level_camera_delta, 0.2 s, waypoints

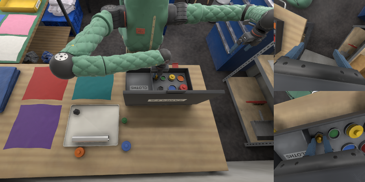R 175 781 483, 0 100 0, 100 0 3, 25. L 659 591 568, 0 100 0, 98 0 22, 100. Base. Camera 825, 4 91 42, 100 -4 0

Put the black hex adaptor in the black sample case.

R500489500500500500509 L500500500 B500500500
